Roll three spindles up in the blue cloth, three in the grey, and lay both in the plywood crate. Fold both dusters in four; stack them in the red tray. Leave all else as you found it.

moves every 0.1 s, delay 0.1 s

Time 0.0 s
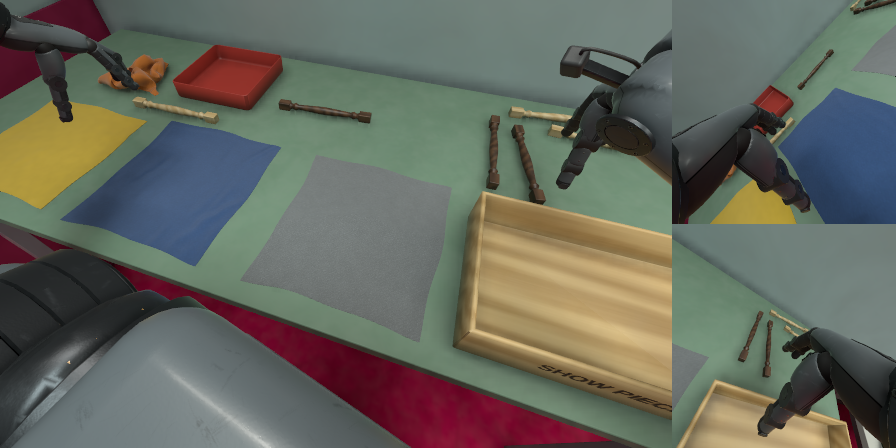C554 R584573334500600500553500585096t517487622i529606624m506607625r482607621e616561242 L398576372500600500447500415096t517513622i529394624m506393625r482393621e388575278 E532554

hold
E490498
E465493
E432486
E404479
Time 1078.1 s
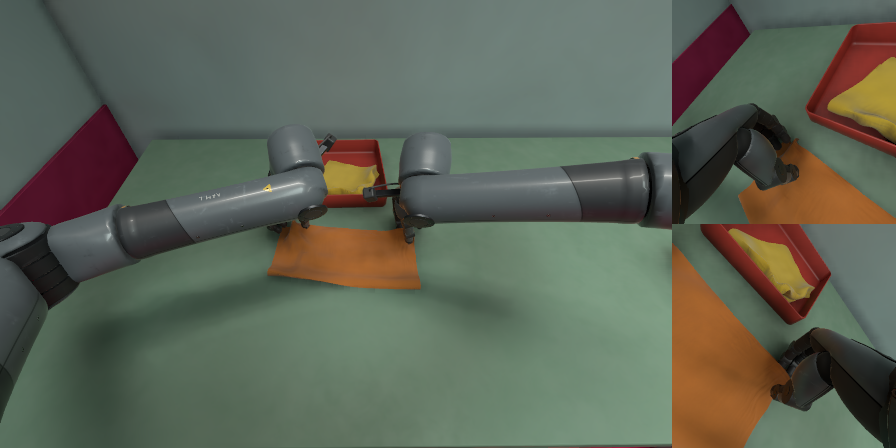C549 R538625355518595473499528596023t517527623i525567624m506566624r486566621e601545294 L478622359527596499584476452034t517479624i526428624m506428624r485429621e410575297 E500549

R500500501t500501500
R500500502
R500499502
hold
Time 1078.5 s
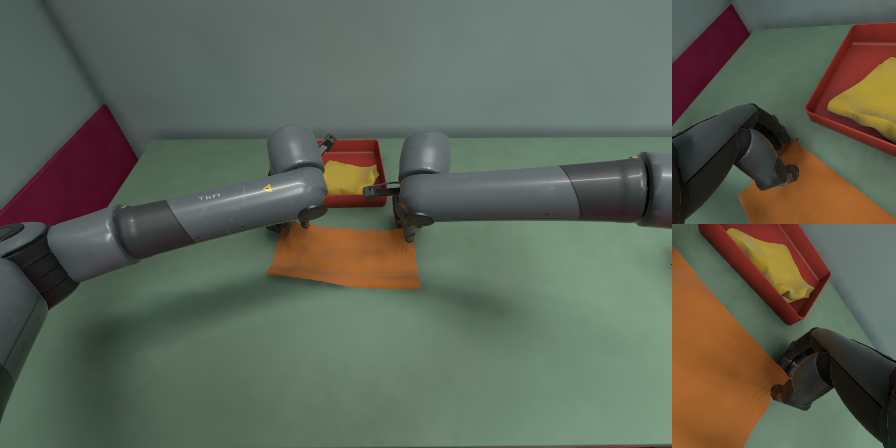C549 R538625356518595473499528596022t517527624i525567624m506566625r486566621e601545295 L478622359527596499584476452034t517479623i526428624m506428625r485428621e410575297 E500549

hold
hold
R500500501501500501500 L499498500
R500499502 L499496499
R501497504501500501500 L498493499500501501500
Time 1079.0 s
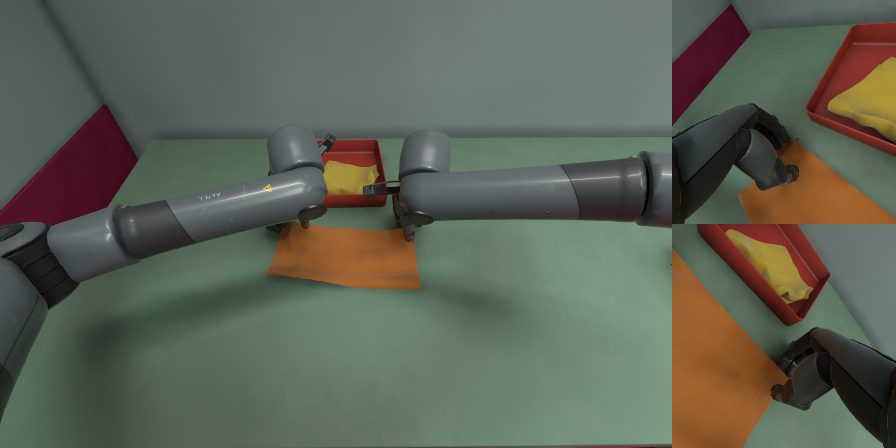C549 R538625356517595473499527596022t517528624i525567624m506566625r486566621e601545295 L478622359527596499584476452034t517479623i526428624m506428625r485428621e410575297 E500549

R501495507502500502500e501495499 L496491499501502501500
R500493507503500503500 L494489498501503501500
R500491505503499502500 L493488496502503501500
R499490504503497502500 L492487495502504501500
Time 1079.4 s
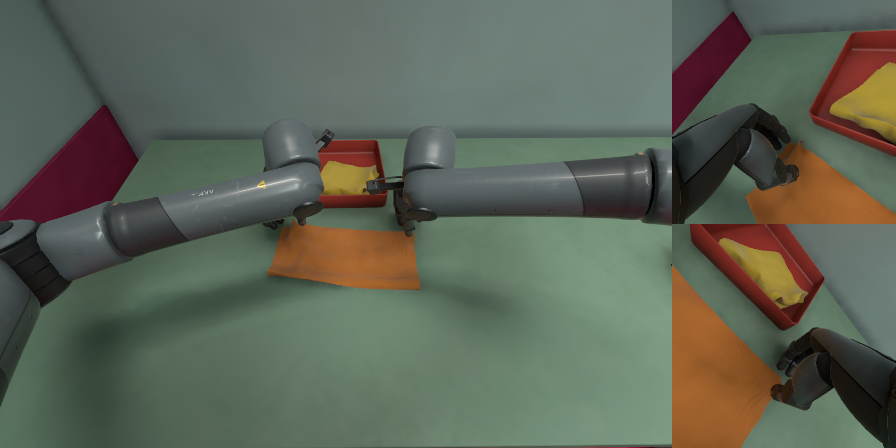C549 R538624359514596476498525597022t517528624i525567624m506566625r486566621e602544294 L476618358526597499583477449034t517479623i526428624m506428625r485428621e408573296 E500549

R498490503503496502500 L491488495502505501500e487491495
R498489501503496503500 L491489495502505500500
R497489500502495503500 L491489495503505500500
R497489500502495502500 L492490495503504501500
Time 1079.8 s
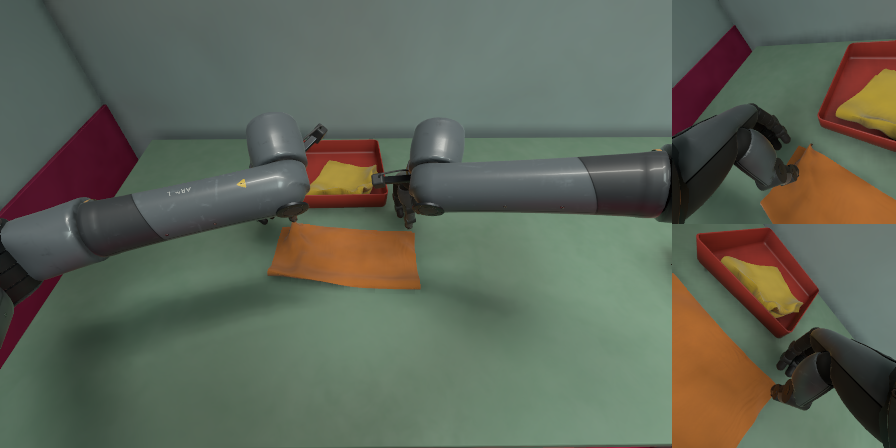C549 R537619360512597481492520598022t517528624i525567624m506566625r486566621e604543292 L473613356525597500580480443034t517479623i526428624m506428625r485428621e403570294 E500549

R498491501502496501500 L493492495502503501500
R499494501501498501500 L495494497501503500500
R500497500501499501500 L497496499
R500498500
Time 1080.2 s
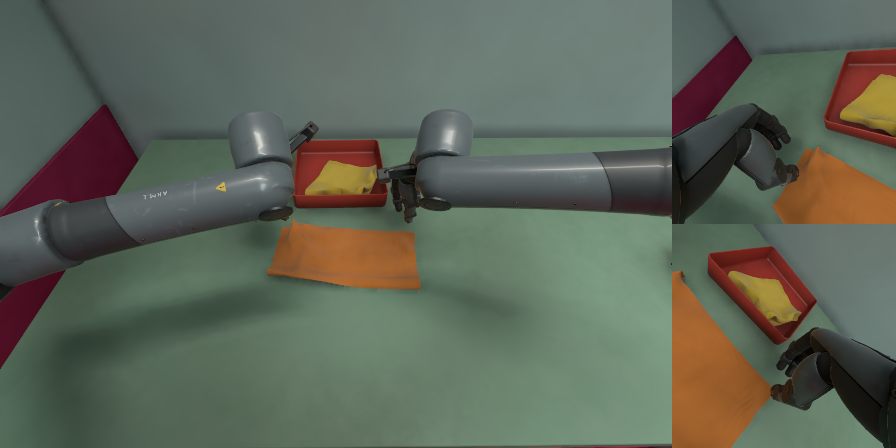C549 R536615361511598484486518597022t517528624i525567624m506566625r486566621e605541291 L469609355524597503577483438034t517479623i526428624m506428625r485428621e399568291 E500549

hold
hold
hold
R498500499500498500500t500494500i501505500m500506500r499506500 L498500500501501500500t500506500i501494500m500494500r499494500
R497499499500496501500t500488500i501511500m500512500r499512500 L497499499501503500500t500511500i501489500m500488500r499488500
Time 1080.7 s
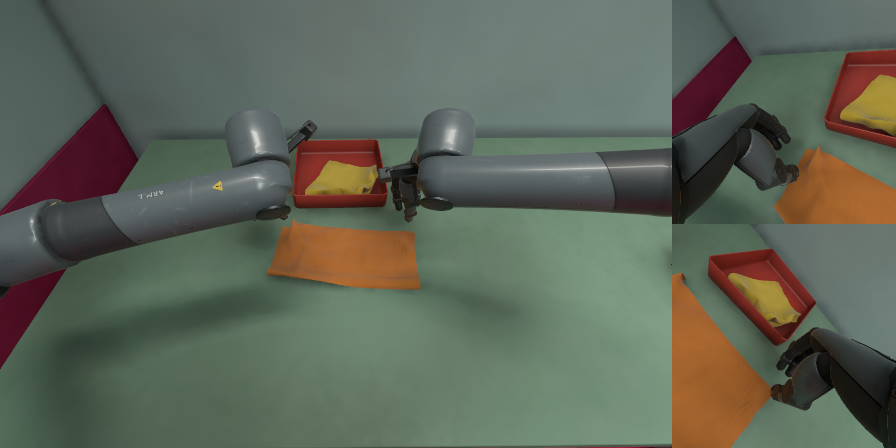C549 R536615361511598485485517597023t517528624i525567624m506566625r486566621e606541290 L469609355524597502576482438035t517479623i526428624m506428625r485428621e399568291 E500549

R494498498501493501500t500484500i501515500m500516500r499516500 L494497499502505500500t500516500i501484500m500484500r499485500
R492498497501490501500t500486500i501513500m500513500r499513500 L492495499503506499500i501488500m500488500r499488500
R489498496501487502500 L490495499503508499500
R488497495502485503500 L488494499504509499500t500503500
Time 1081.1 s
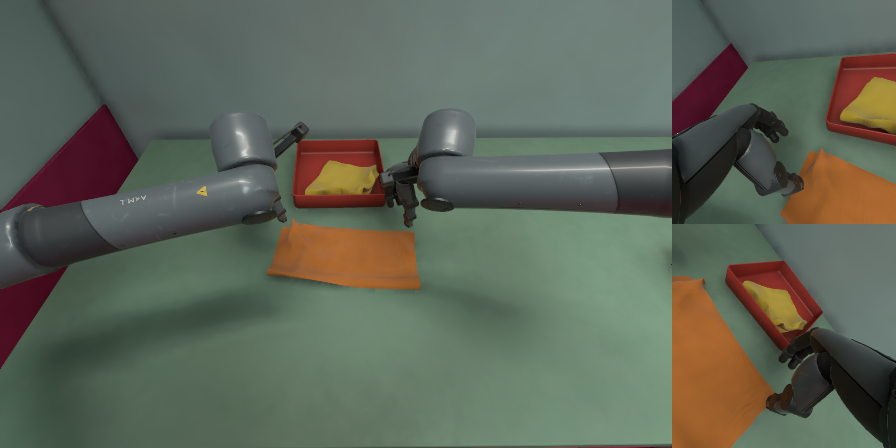C549 R533614360511599487473516595056t517511624i527583625m506583625r484583621e606541290 L466607354525597504571484431067t517495623i527411625m506411625r484412621e395567288 E500549

R488497495502484503500 L488494498504509499500
R488497495502484503500e501495498 L488494498504509499500
R488498496502484502500 L488494499504510499500
R488497496502485502500 L488494499504510499500e484487481
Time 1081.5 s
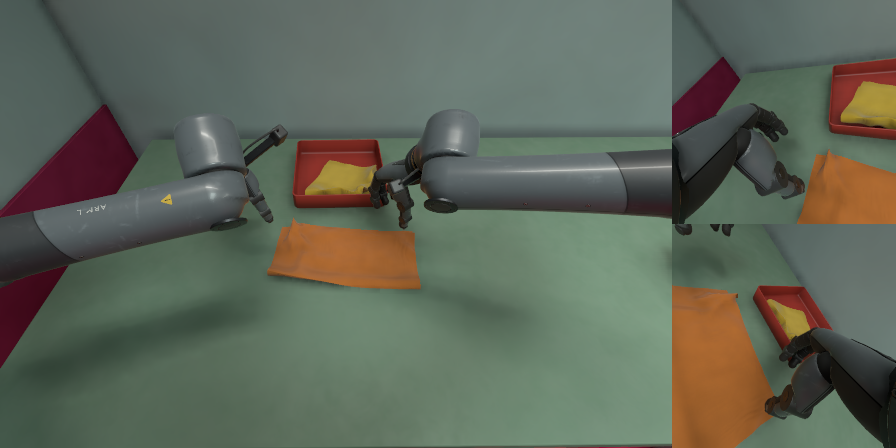C549 R528613358510599493450511586060t517508624i527584625m506585625r484585621e607540289 L461605354527596506560488421070t517497623i527411625m506410625r484410621e388563281 E500549

R488497496501485503500 L487495499504509499500
R489497496501484503500 L488494499504510498500
R489499496502484502500 L490494499503510498500
R488500495501485502500 L491495499503510498500
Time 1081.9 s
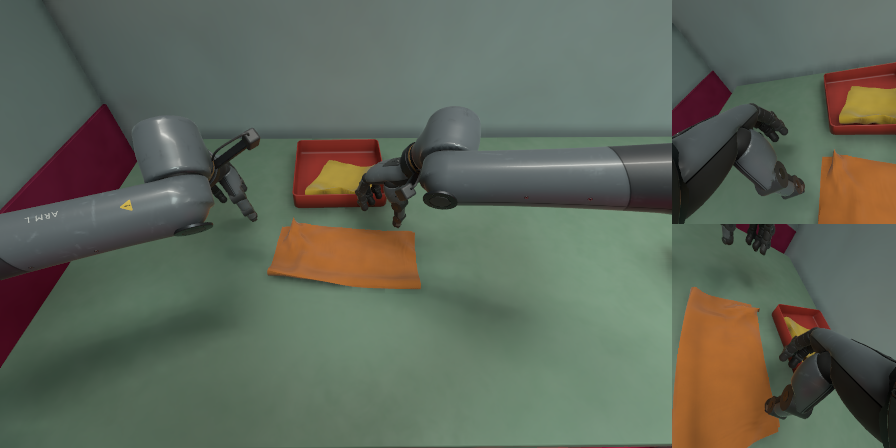C549 R522612356508600497431507572060t517508624i527584625m506585625r484585621e607540289 L456602353530595507547492412070t517497623i527411625m506410625r484410621e381558272 E500549

R487502495500485502500 L493497500503511498500
R487503496500484503500 L495497501503512498500
R488505496500484502500 L496497502503512497500
R488505496500485502500 L497498501502512497500
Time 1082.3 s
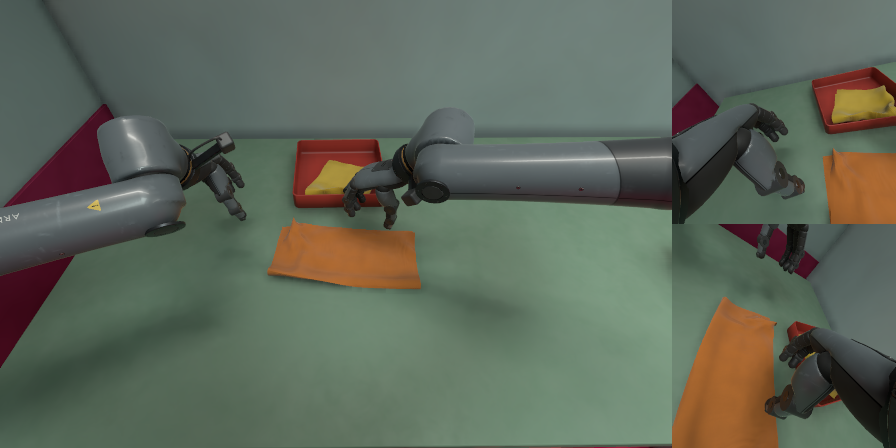C549 R517613354505600500415504553060t517508624i527584625m506585625r484585621e605540291 L453600354534594506531495405070t517497623i527411625m506410625r484410621e378554265 E500549

R487505495500484502500 L497498501502513497500
R488505496500484502500 L497498501503513497500
R488506495499484502500e490503509 L497498501503512497500
R488506496499485501500e491505508 L498498501502512497500
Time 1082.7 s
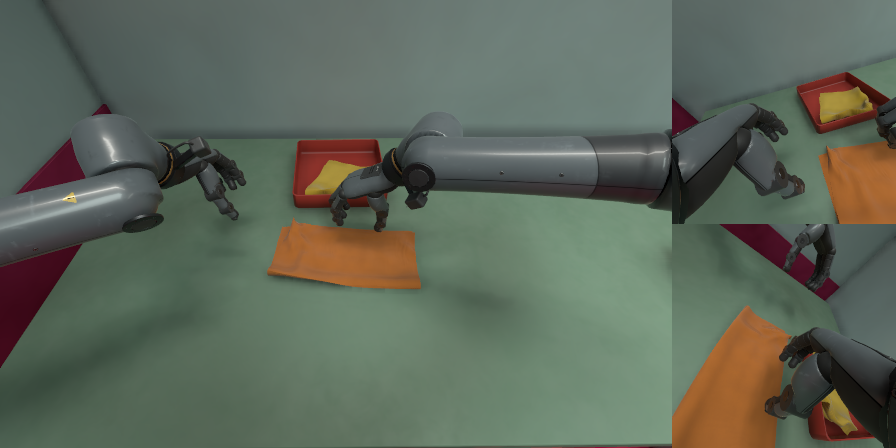C549 R511615353502600500405502531060t517508624i527584625m506585625r484585621e602543294 L452600354539592502511497401070t517497623i527411625m506410625r484410621e376550260 E500549

R489508496500486501500 L497498501501513497500
R491512496500488501500 L498499501501513497500
R493514498500491501500 L499498501502511498500
R495515499500493501500 L499498501501509498500
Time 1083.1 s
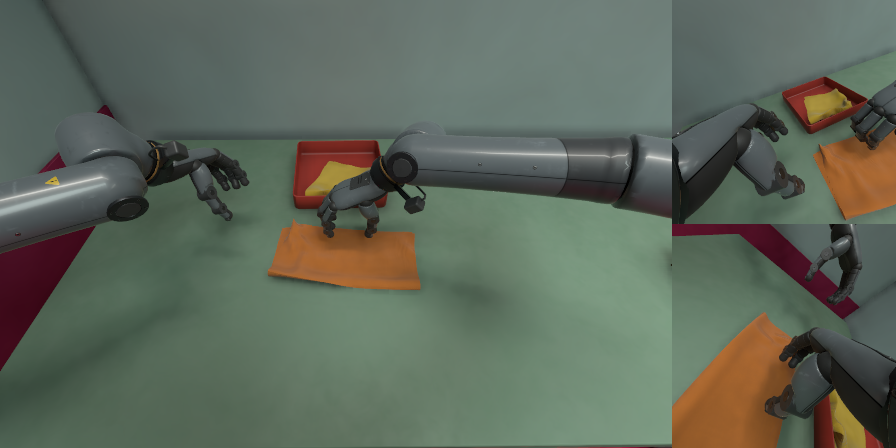C549 R507620351501600500401501511060t517508624i527584625m506585625r484585621e598547297 L452600354542591496492499400070t517497623i527411625m506410625r484410621e375548258 E500549

R498512499500496500500 L500499501500507499500
R499508499 L500499501500504499500
R500505499
L500500499
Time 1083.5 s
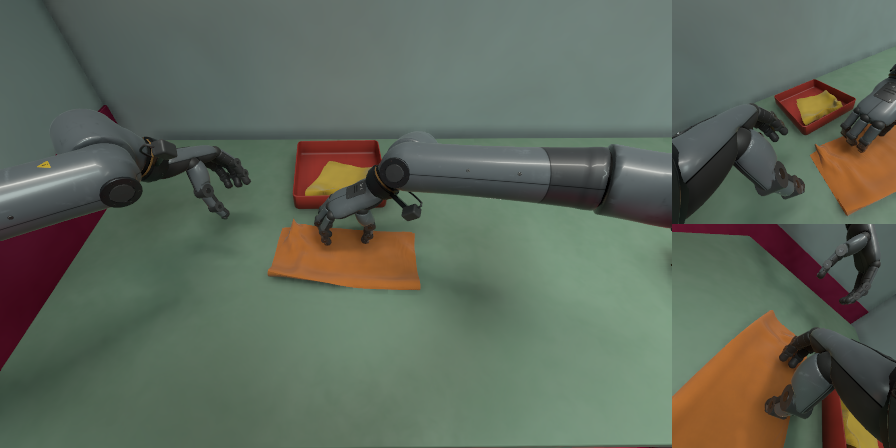C549 R505625350501600500400501506060t517508624i527584625m506585625r484585621e596551299 L451599354543590493484500401070t517497623i527411625m506410625r484410621e375547258 E500549

hold
R500499500
hold
R500502500500500501500
R500505500
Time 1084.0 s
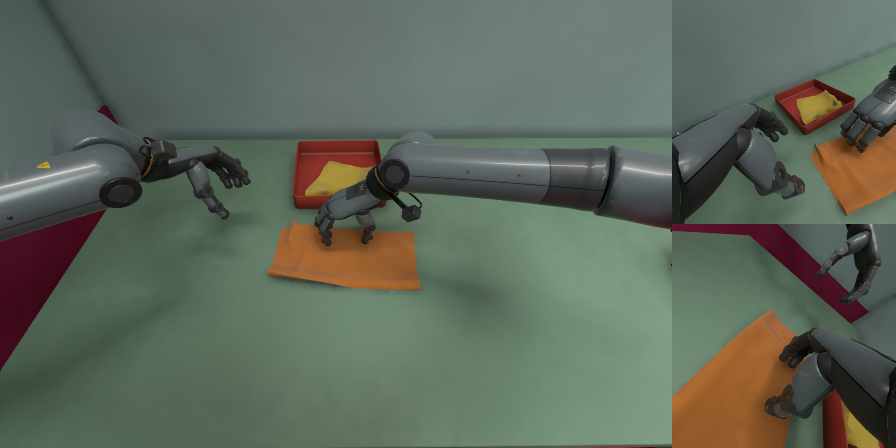C549 R506625351500600500400500507060t517508624i527584625m506585625r484585621e596551299 L451599354543590493484500401070t517497623i527411625m506410625r484410621e375547258 E500549

R499506501500500501500
R499506501
hold
hold
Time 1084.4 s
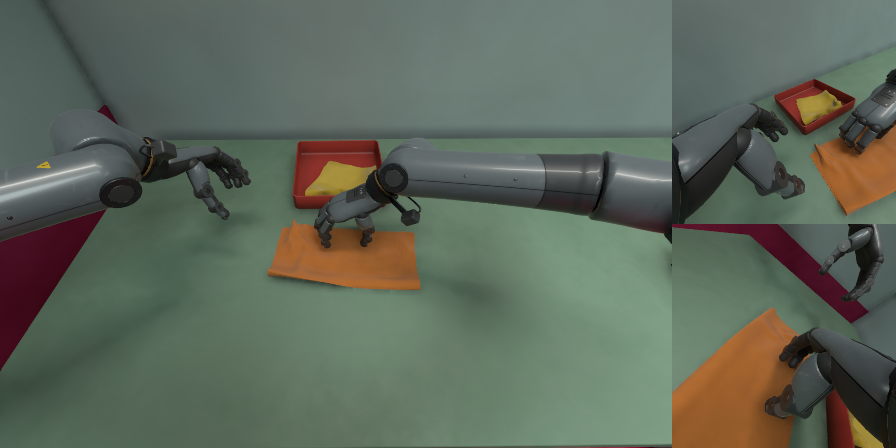C549 R505628351499600500400499507060t517508624i527584625m506585625r484585621e596553299 L451599354543590493484500401070t517497623i527411625m506410625r484410621e375547258 E500549

hold
R500501500
R500502500
R500503500
R500504500
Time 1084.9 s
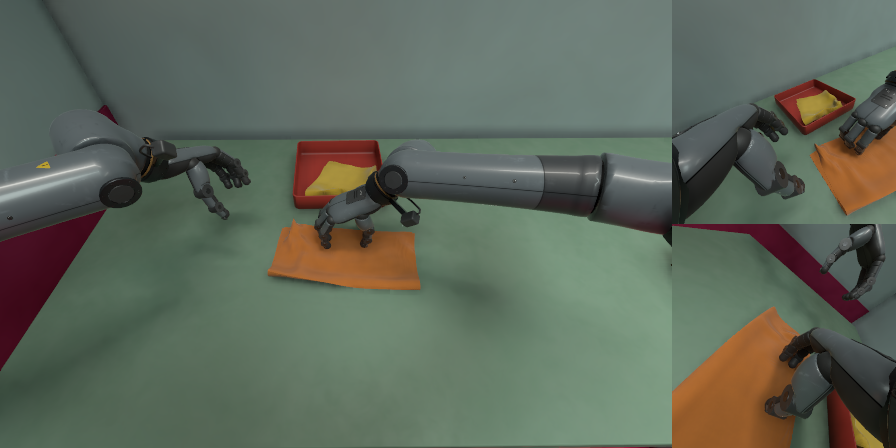C549 R505628351499600500400499507060t517508624i527584625m506585625r484585621e596553299 L451599354543590493484500401070t517497623i527411625m506410625r484410621e375547258 E500549

R500504500
R500503500
R500504500
hold
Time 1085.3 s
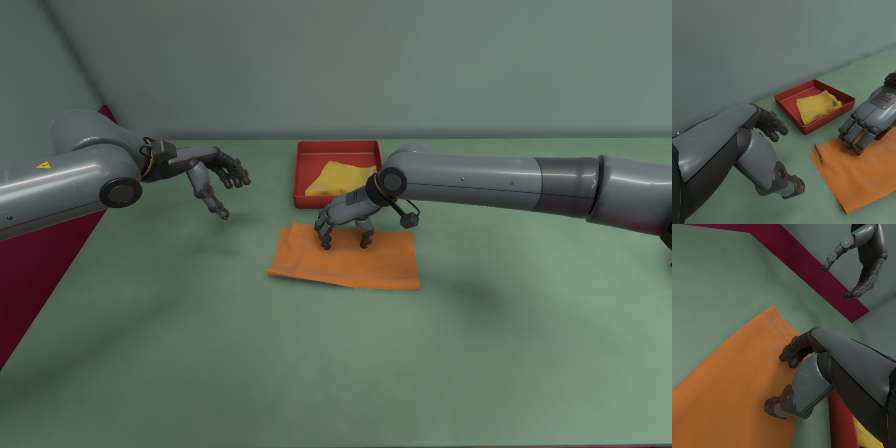C549 R505629351499600500400499507060t517508624i527584625m506585624r484585621e595554299 L451599354543590493484500401070t517497623i527411625m506410625r484410621e375547259 E500549

Rt499501500
Rm500501500
R501504499
hold
hold
Rt500502500
Rm500501501
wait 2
Rt500506500i499494500m500495500r501494500
Rt500512500i499488500m500489500r501489500
Rt500513500i499489500m500488500r501489500
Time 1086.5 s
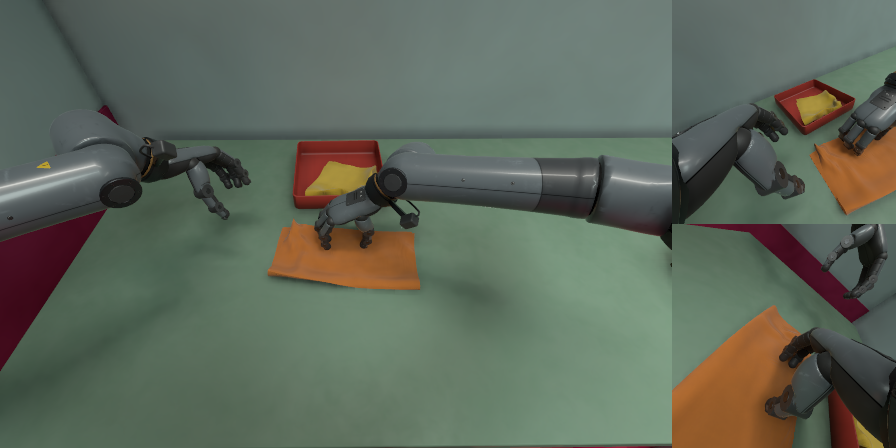C549 R505629351499600500400499507059t517509623i527583625m506585625r484584621e595554299 L451599354543590493484500401070t517497623i527411625m506410625r484410621e375547259 E500549

Rt500505500i500499500m500499500r500496500
R500505500t501511499i500496500m500499500r500496500
Rt502516498i499492499m500497499r500496500
Rt501516497
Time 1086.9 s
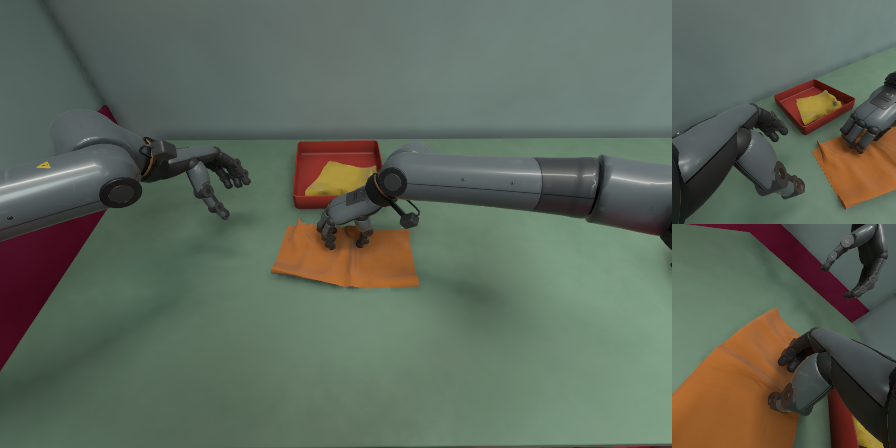C549 R505629351499600500400499507042t516517623i526575625m506576624r485574621e595554299 L451599354543590493484500401070t517497623i527411625m506410625r484410621e375547259 E500549

Rt501513497i499492498m500494499r500496500
Rt500506499m500495500r500495500
Rt500500501i500498500m500497500
Rt500496502m500499501r500496500
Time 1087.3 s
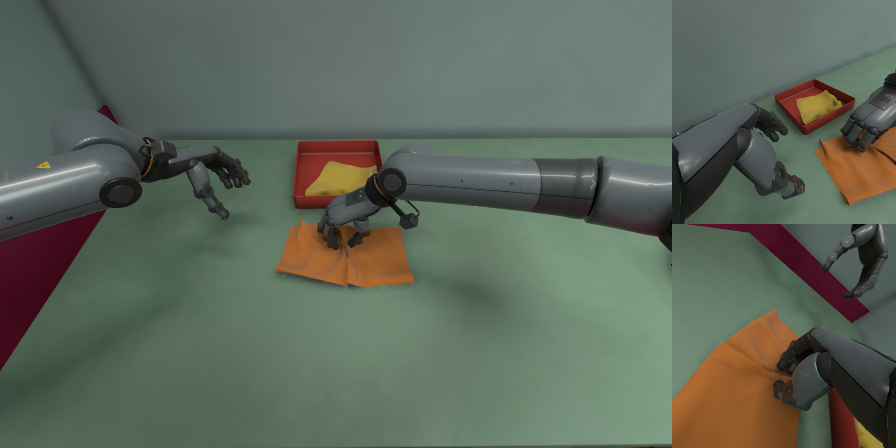C549 R505630351499600500400499507017t518534621i525566623m506570623r486568621e595554299 L451599354543590493484500401070t517497623i527411625m506410625r484410621e375547259 E500549

Rt500495502
R501504500i500500501r500497500
Rt499495501m500499501
R502505499r500498500
hold
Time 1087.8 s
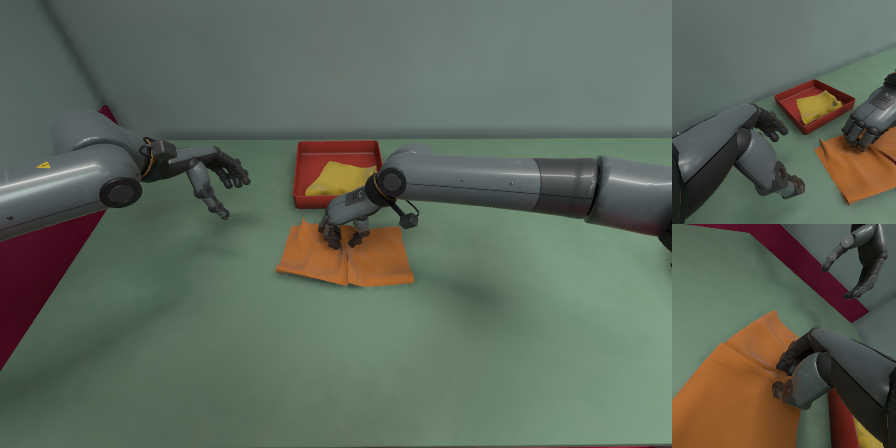C549 R505629351499600500400499507019t517531622i525565624m506568624r486563621e595554299 L451599354543590493484500401070t517497623i527411625m506410625r484410621e375547259 E500549

Rr500499500
Rt500497501
R502505500499500500500t500500501i500499500m500499500
Rt500504500i500497500m500498500
R502505499500500501500t500505499i500496499m500497499
R501504499t500505499i500496499m500497500r500499500
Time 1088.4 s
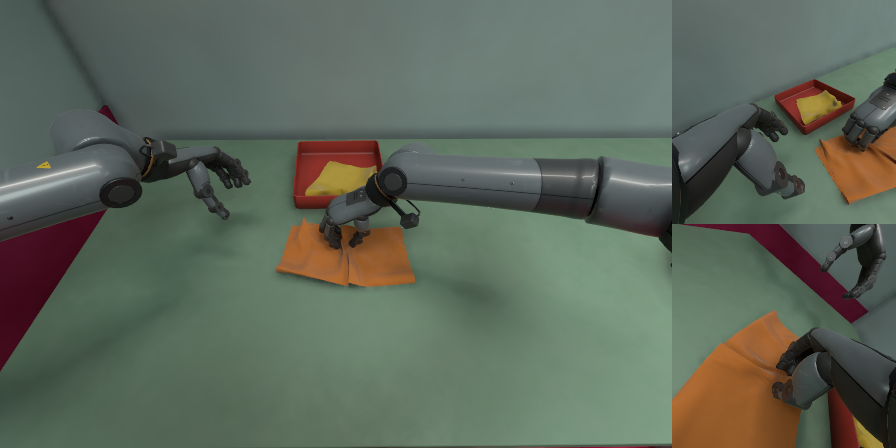C549 R505629351498600500400498507017t517532622i525564624m506567624r486562621e595554299 L451599354543590493484500401070t517497623i527411625m506410625r484410621e375547259 E500549

Rt500505499i500496499m500497500r500498500
hold
Rr500498500
R501504499t501502500i500498500m500498500
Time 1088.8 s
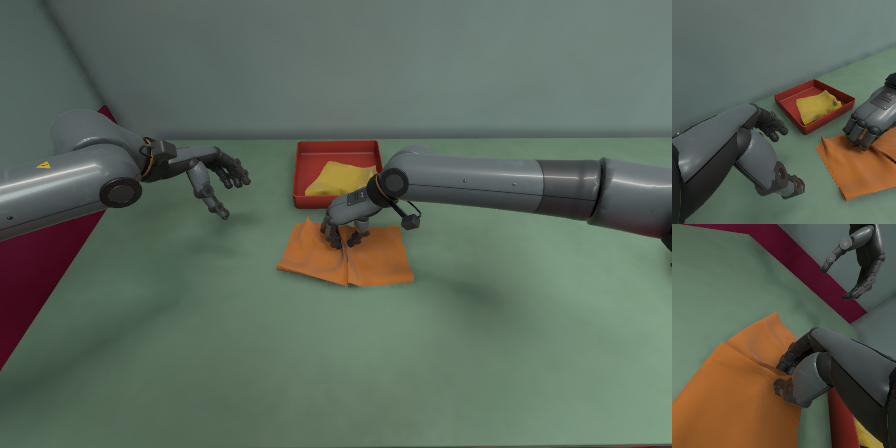C549 R505629351497600501400497507009t517536621i525560623m506563624r486560621e596554299 L451599354543590493484500401070t517497623i527411625m506410625r484410621e375547259 E500549

Rt501502500i500498500
Rt501503500r500499500
R501505500i500497500m500498500r500498500
hold
Rt500503499i500497499r500498500
R501505499t500504499i500496499m500498500r500498500
R501504499
hold
Rm500498499r500499500
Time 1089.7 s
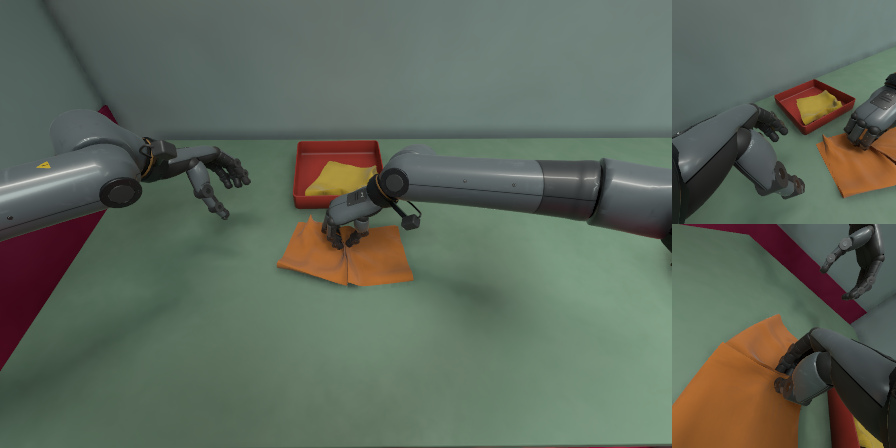C549 R505629351497600501400497507004t517539622i524558624m506560624r487556621e596555299 L451599354543590493484500401070t517497623i527411625m506410625r484410621e375547259 E500549

R501505499
hold
Rm500499500
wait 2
R501504500t501509497i499494498m500498499
R501503500t502512496i499492497m500497499
hold
Rm500497499r500499500
R501502499i499492497
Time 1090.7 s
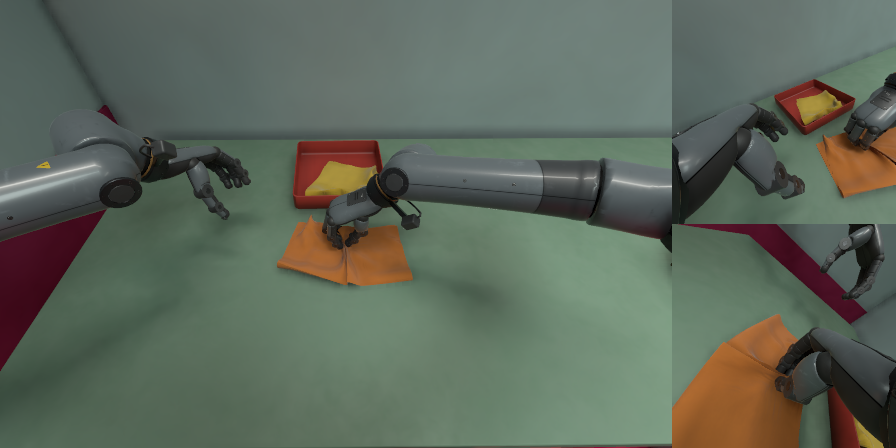C549 R505629351497600501400497507001t517540621i524557624m506558623r487555621e596555299 L451599354543590493484500401070t517497623i527411625m506410625r484410621e375547259 E500549

Rt502511496
Rm500497499
hold
hold
Ri499491497
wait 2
R500498500m500497499r500499500
R500495500t502512496
R500493499m500497499
R500492499499499500500
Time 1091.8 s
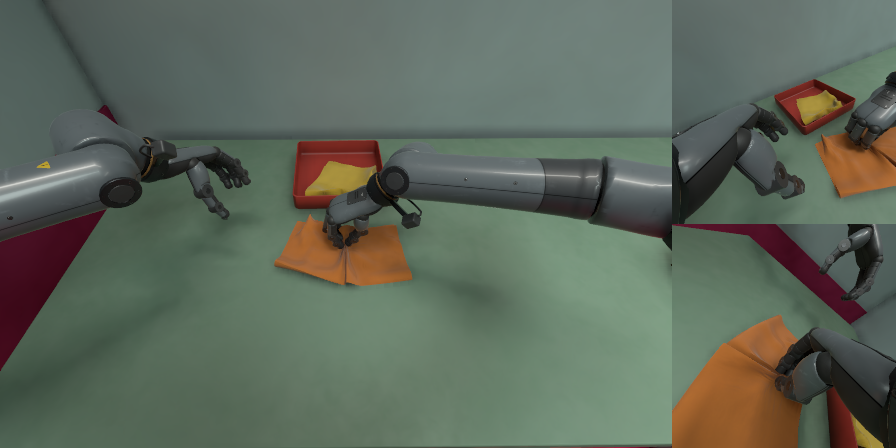C549 R505628351497600500400497507000t517541622i524556624m506558623r487554621e596554298 L451599354543590493484500401070t517497623i527411625m506410625r484410621e375547258 E500549

R500491500i499491497m500496499r500499500
R500491500500500499500
R500490500t502512495
R500489499t502513495
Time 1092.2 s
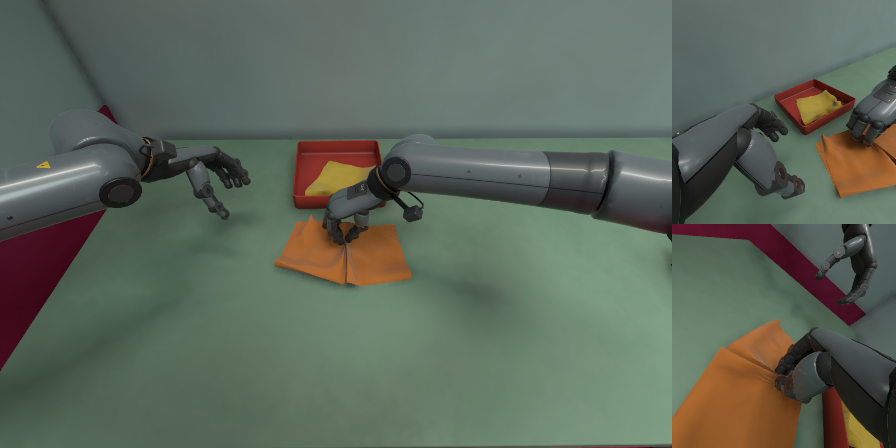C549 R505625351498600500400498506000t517541622i524556624m506557624r487553621e596552298 L451599354543590493484500401070t517497623i527411625m506410625r484410621e375547258 E500549

R500487499
R500486499
R500485499499500499500r500499500
R500484499m500496498
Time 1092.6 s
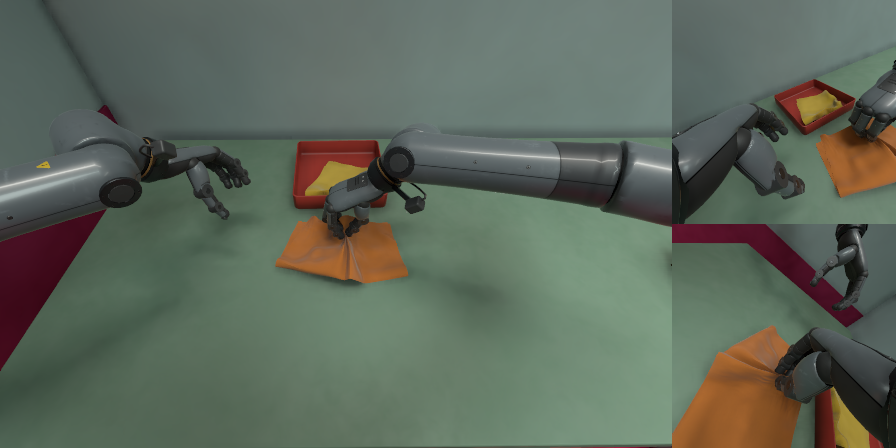C549 R505619350498600500400498506000t517541622i524556624m506557624r487553621e597550298 L451599354543590493484500401070t517497623i527411625m506410625r484410621e375547258 E500549

R499484499
R500485499e500490500
R500485499500500499500i499490497
R500486499
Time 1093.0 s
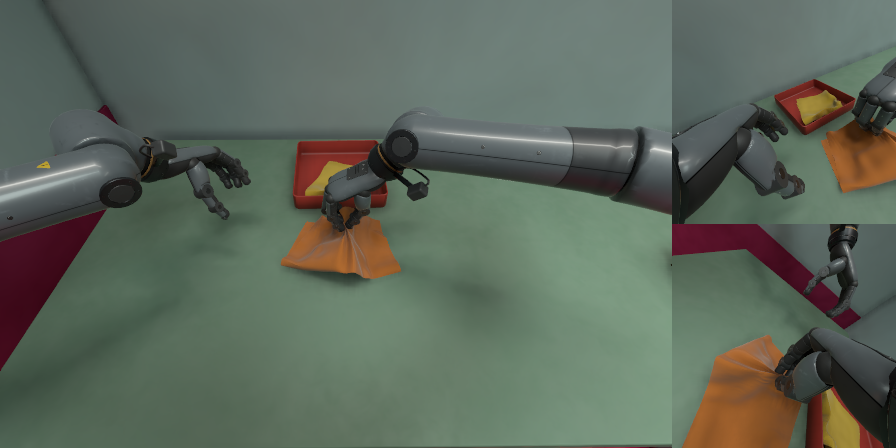C549 R505612350499600499400499506000t517541622i524556624m506557624r487552621e598546298 L451599354543590493484500401070t517497623i527411625m506410625r484410621e375547258 E500549

R500491499
hold
Rm500495499
hold
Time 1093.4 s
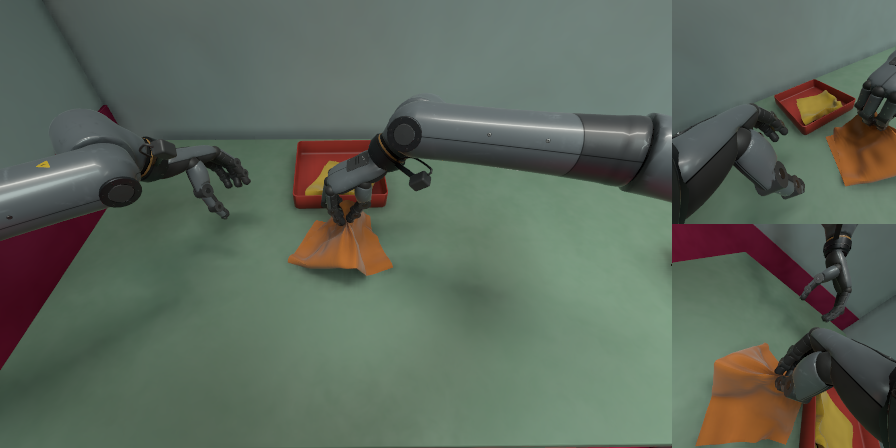C549 R505608350500600499400500506000t516541622i524556625m506557624r487552621e598544297 L451599354543590493484500401070t517497623i527411625m506410625r484410621e375547259 E500549

Rt502514495
R500500500i499490496r500499500
hold
hold
R500498500 Lt500502500i500497500m500497500r500497500
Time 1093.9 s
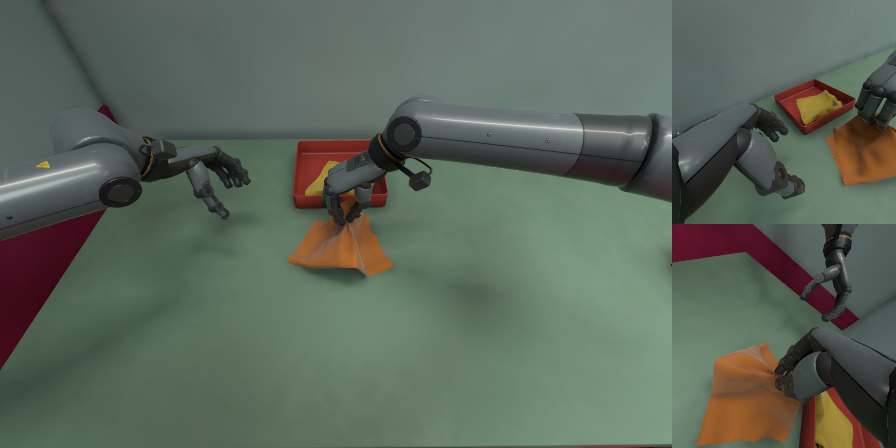C549 R505608350500600499400500506000t516541622i524556625m506556625r487551621e598544297 L451599354543590493484500401070t517497623i527411625m506410625r484410621e375547258 E500549

R500495500m500495498 L500499500t500505500i500495500m500495500r500495500
R500490500499500500500 L500498500500500499500
R500486499497500500500 L500496500500499498500
R500483499497501500500 L500496500499499498500i500499500m500499500
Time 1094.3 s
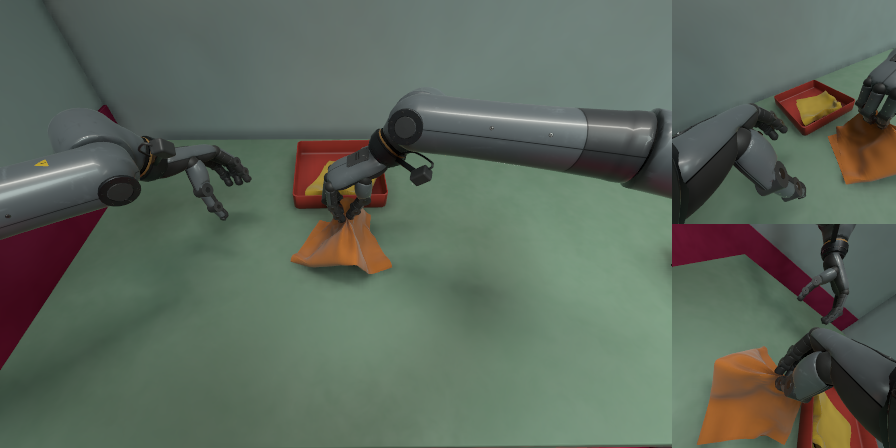C549 R505605350500600498400500506000t516541622i524556625m506556625r487551621e598544297 L451599354544589493484500401079t517501623i528406625m506406625r483406621e375547258 E500549

R500481500497501501500 L501496499499499498500
R500480500496501501500 L501495500500499497500
R500481500496501500500 L501495500500499497500
R500482500496503500500 L501495500499499497500
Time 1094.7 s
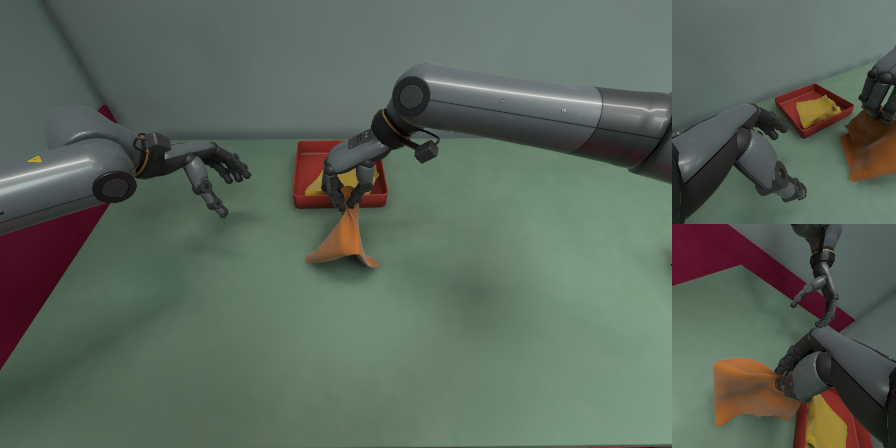C549 R505597349499600493400499508000t516541622i524556625m506556625r487551621e598542297 L452597354548588493486500401080t517502623i528405625m506405625r483405621e375546258 E500549

R501482500496504500500e500491499 L501495500499499497500
R501483500496506501500e501490498 L501495500500498497500
R502484501496508501500 L502495500500498497500
R502486501495509501500 L503495499499499497500
